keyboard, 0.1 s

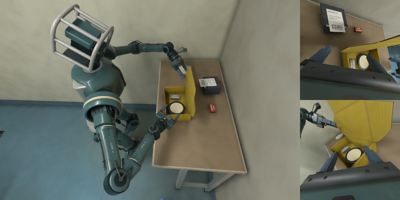R 76 825 541, 53 26 81, 78 22 -58, 82. L 186 794 827, 54 69 -48, -36 -33 -88, 110. Base. Camera 965, -6 79 61, 100 7 0

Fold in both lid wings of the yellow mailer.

R> d10 f1 s4 k1 e3 j2
